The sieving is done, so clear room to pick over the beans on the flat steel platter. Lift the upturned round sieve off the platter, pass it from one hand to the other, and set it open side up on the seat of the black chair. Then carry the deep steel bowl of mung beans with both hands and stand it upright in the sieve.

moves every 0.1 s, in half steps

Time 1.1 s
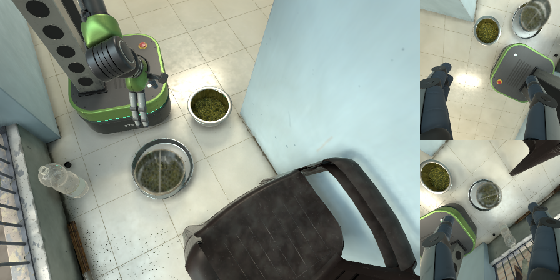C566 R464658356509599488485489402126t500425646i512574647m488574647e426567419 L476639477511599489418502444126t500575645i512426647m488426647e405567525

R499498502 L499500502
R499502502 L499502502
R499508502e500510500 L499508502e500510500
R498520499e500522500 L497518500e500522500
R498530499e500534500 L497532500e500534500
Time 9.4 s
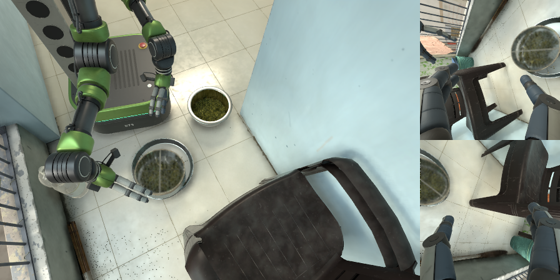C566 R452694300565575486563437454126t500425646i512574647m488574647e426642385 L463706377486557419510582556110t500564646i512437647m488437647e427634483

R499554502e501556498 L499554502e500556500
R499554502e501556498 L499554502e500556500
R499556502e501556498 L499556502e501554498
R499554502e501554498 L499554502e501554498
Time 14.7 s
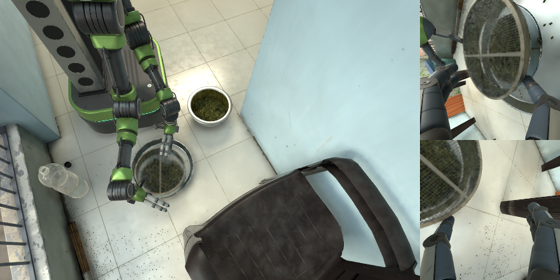C566 R455784307565575485561437452126t500426646i512574647m488574647e427723392 L462788369486556418510583555114t500568644i512437647m488437647e431704473

R502506537503510500500 L523452533494514501500t500493502
R505508552501512498500 L527462546493516502500t500493502
R508510565501512498500 L530472556493518502500t500492502
R509514573501512498500 L531480565493518502500
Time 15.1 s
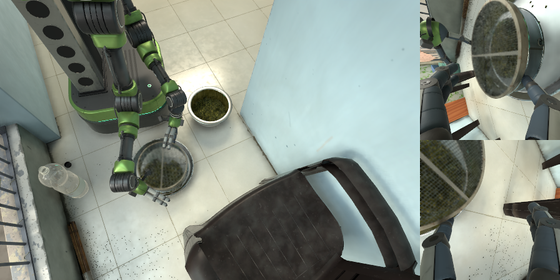C566 R455785314564575481558437449126t500425645i512574647m488574647e427725400 L467782377478554419514584552112t500566645i512437647m488437647e431710481

R509518576503512500500 L532482566492518501500
R509522573503512500500 L529486563492518501500t500493502
R507526569503512500500 L527488556493518502500t500493502
R506528563503512500500 L525490550493516502500
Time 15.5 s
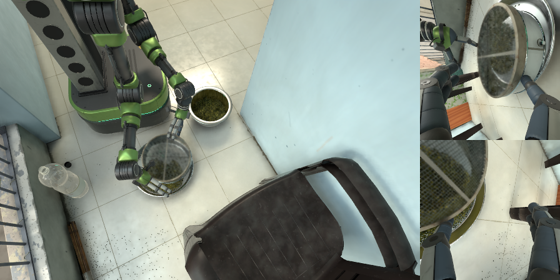C566 R457789325562575477555437445126t500425645i512574647m488574647e426726412 L472780388470552420519586548111t500565645i512437647m488437647e432713488

R505530555503512500500t500498500 L522492543493514502500
R506530545 L517498536493512502500
R503528532501508498500 L512502530t500493502
R501518521 L512504527496506502500
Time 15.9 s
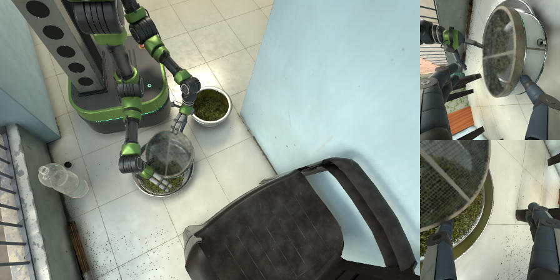C566 R457794332561575475553437443126t500424646i512574647m488574647e426727420 L475780394464549421521587545109t500563646i512437647m488437647e434713490

R500510513t500500499 L512504527t500494501
L512512527
L509524527t500499500
R498498499 L507536521498500499500t500504499
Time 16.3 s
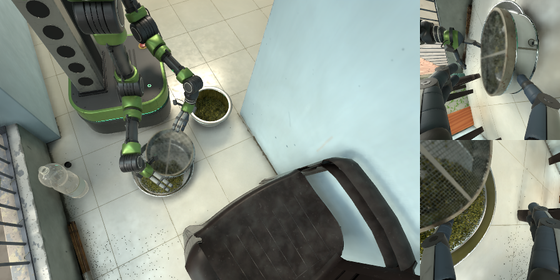C566 R457795333561575475552437442126t500424645i512574647m488574647e426727421 L477783398463548421521587544104t500558647i512437647m488437647e435713492

R498498496 L503544512500502497500t500506499
R498498493 L499548504
R496498492t500501500 L496548502500502497500
R494498488 L497546500
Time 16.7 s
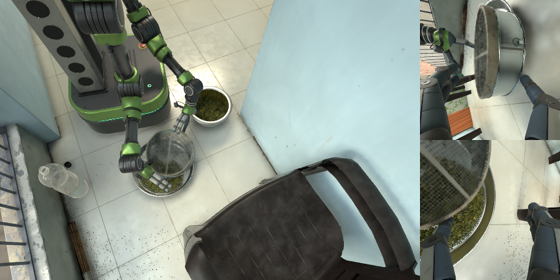C566 R457795332561575474552437442126t500425645i512574647m488574647e426727421 L477791399463548421522587543110t500564646i512437647m488437647e438712490

R493498487t500501501 L499540502500500497500
R493498489 L499526502
hold
hold
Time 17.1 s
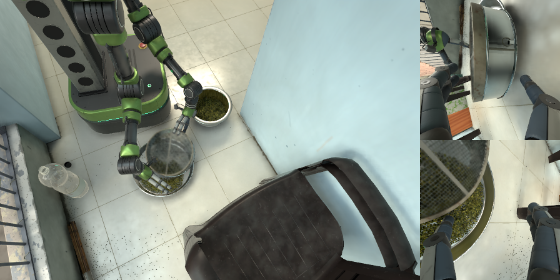C566 R456795330561575475552437442126t500425646i512574647m488574647e426727419 L477795399464549421523587543110t500564646i512437647m488437647e440709488

L500500500
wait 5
R500498500
hold
L500498500
hold
hold
R504474465t500508500i500492500m500492500 L500496497498500499500t500496500i500504500m500504500
R510450432t500512500i500488500m500488500 L498494493500502497500
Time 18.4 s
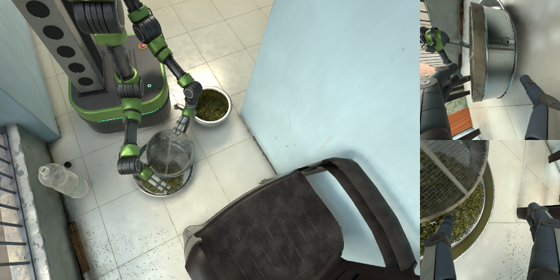C566 R456794330561575474552437442126t500427646i512572647m488572647e426727418 L477795399464549421523587543109t500563646i512438647m488438647e440709488

R515430405500500497500i500489500m500489500 L496498489i500504500m500504500
R518424405501500496500t500510499i500490499m500490499 L492504484t500496500i500504500m500504500
R521424415501502493500t500510499i500489499m500489499 L491510483t500496500i500504500m500504500
R523424424500504490500t500511500i500489500m500489500 L492512481i500504500m500504500
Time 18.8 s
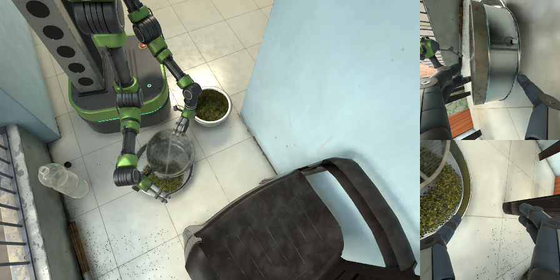C566 R459783314563574474551437442099t500441646i512557647m488557647e427725404 L476796397463549421524587543098t500558646i512443647m488443647e441708486

R525428438501506488500t500511500i500488500m500488500 L491510483498500499500t500496500i500504500m500504500
R528430448502506484500t500512500i500487500m500487500 L492504481t500496500i500504500m500504500
R528436461505506481500t500511500i500488500m500488500 L489494484498500499500i500504500m500504500
R528442471504508478500t500511500i500488500m500488500 L493482487496500499500t500496500i500504500m500504500
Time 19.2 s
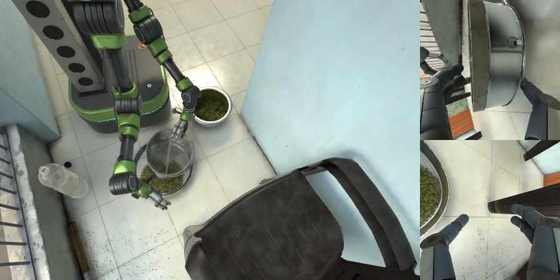C566 R463771305567569473543434439071t500455646i512543646m488543646e427724395 L474797394464549421525587542090t500554646i512447647m488447647e442705482

R529448482507508475500t500511500i500495500m500495500 L492472491t500501500i500504500m500504500
R530452491508510473500t500508499i500494499m500494499 L493466492496502499500i500504500m500504500
R531456499508510471500t500502500i500497500m500497500 L492464491496502499500i500505500m500505500
R529460508509512469500t500506499i500495500m500495500 L492462491496502499500i500505500m500505500
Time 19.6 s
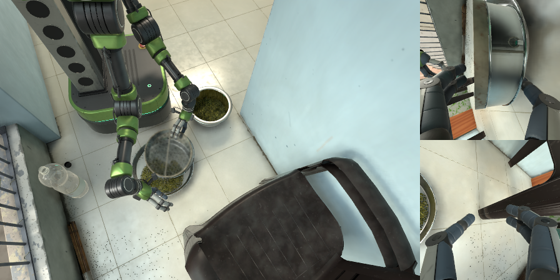C566 R469763302575560472530431434054t500464645i512536646m488536646e427723392 L473792392463547420525588540087t500555646i512451647m488451647e438709486

R529464515509512469500t500517496i500487498m500487498 L492464491494502501500t500501500i500505500m500505500
R528464519510512467500t500504500i500497500m500497500 L492464491i500505500m500505500
R527466524512512469500t500497501i500501501m500501501 L493468492496502499500i500505500m500505500
R526468525513514467500i500505501m500505501 L494470495496500499500i500505500m500505500
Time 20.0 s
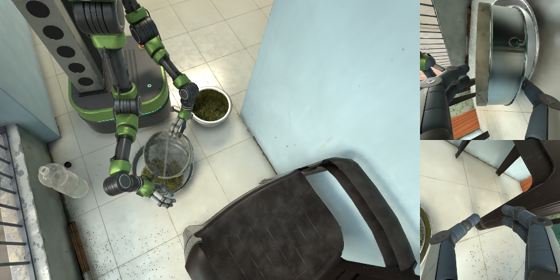C566 R474757305583547469513431429041t500471645i512530646m488530646e427724396 L472787390463545419525589538082t500556646i512457647m488457647e436711488

R523468526513514467500 L494480498t500501500i500505500m500505500
R522468527513514467500 Li500505500m500505500
R518468529512514469500 Li500505500m500505500
R516466528512514471500 Li500505500m500505500
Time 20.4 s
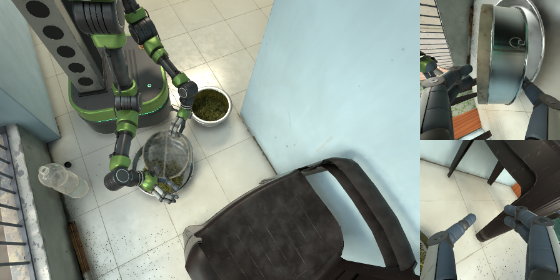C566 R478752309587534465495436424049t500466646i512533646m488533646e426725401 L471784390463544418525589537078t500558646i512462647m488462647e434713489

R515464527511514473500 L498492493499500502500i500505500m500505500
R514464524512512474500 L494486488496500502500i500505500m500505500
R512464520511512476500 L490478480495500504500i500505500m500505500
R511466519510510477500 L487474477495500504500i500505500m500505500
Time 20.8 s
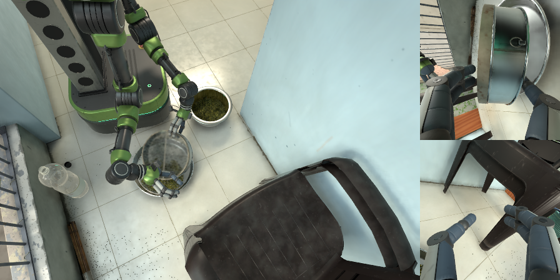C566 R480746313589524460480443421049t500466646i512533646m488533646e426726407 L471783388462542418524590535073t500558646i512468647m488468647e434712489

R511464516508510481500 L487472477495500504500i500505500m500505500
R511464516506510482500 L487470477495500504500i500505500m500505500
R512464514507508485500 L487472475494500505500i500506500m500506500
R510464513507508485500 L487472475494498505500i500506500m500506500
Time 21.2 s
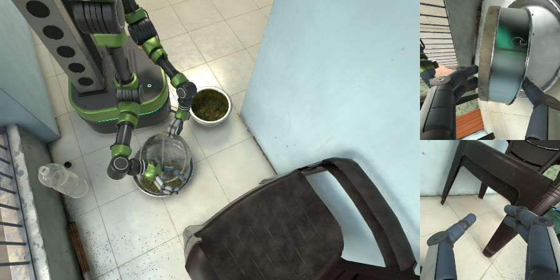C566 R482740315588516456469449420049t500466646i512533646m488533646e426726412 L469778385461539416522592533067t500558646i512473647m488473647e433712488

R510466510505508486500 L487472475494498505500i500505500m500505500
R511466509504508488500 L487474475495500504500i500506500m500506500
R511466509503506490500 L488474473494500505500i500501500m500501500
R511468509503506490500 L488474473494500505500t500487501i500508497m500508497
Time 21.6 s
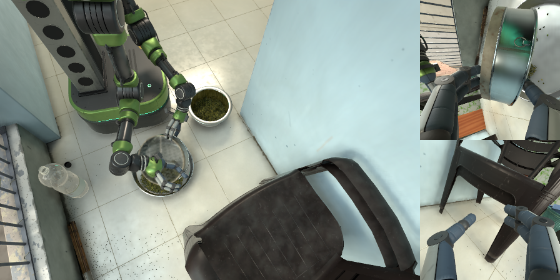C566 R484735317587512452462454420049t500466646i512533646m488533646e426727415 L466774380461535415520593530064t500559645i512478647m488477647e433712486

R511468509503506490500 L487474472494498505500t500473500i500515494m500516494
R511470509503506490500 L487476472494500505500t500464498i500522491m500523491
R511470509503506490500 L488474470494500505500i500523491m500523491
R509472507503508490500 L489476471494500505500t500469497i500527489m500528489
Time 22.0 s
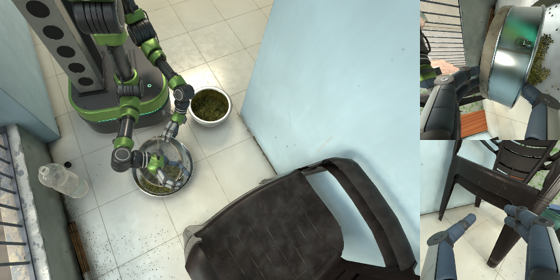C566 R486730318586508449457457420049t500466646i512533646m488533646e426727418 L464769375460531414516595526052t500547645i512478647m488477647e433710484

R510474510503508490500 L488480473494498505500t500476497i500528489m500530488
R509476512503508490500 L488480473496498505500
R509478512504506488500 L488482473496500505500
R507478513504508488500 L489482471498500503500
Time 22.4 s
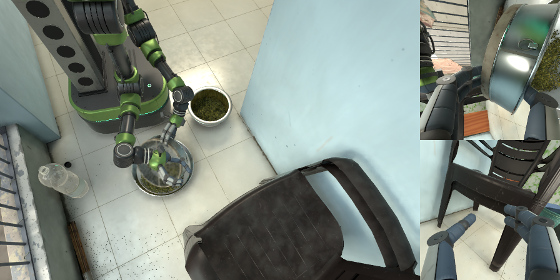C566 R488726320584504446451462422049t500466646i512533646m488533646e426727421 L462766370460525412512597522039t500538644i512482646m488481646e434709482

R506480512505508486500 L489484471498500503500
R505482514505508486500 L488486470498500503500
R502484514507508485500 L489486471498500503500t500482496i500525491m500528489
R502486514507508485500 L491486475498500503500i500525491
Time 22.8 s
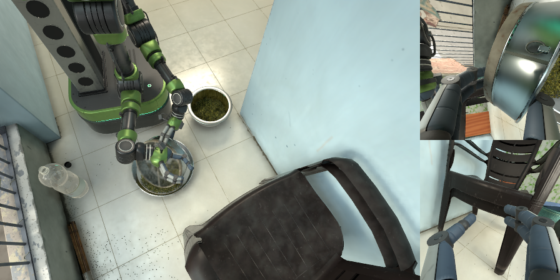C566 R489723322582500442445468423049t500466646i512533646m488533646e425726426 L461763365459521411510598519022t500530643i512491644m488490645e435707479

L495490484i500525490
R501494506 Lt500488498i500525487m500527485
hold
Lt500491499m500528484
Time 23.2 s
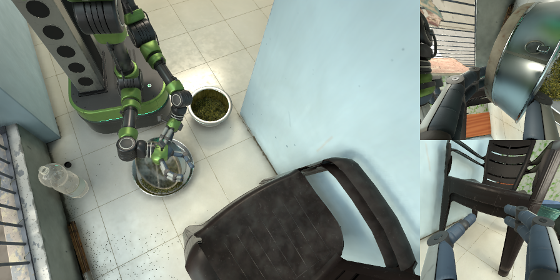C566 R489722323580497440442472424049t500466646i512533646m488533646e425726428 L460762363459520411509598518015t500524641i512493647m488491647e435705477

hold
R499498502
Li500525485
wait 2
R499498502 Lt500492500i500526485m500528483
hold
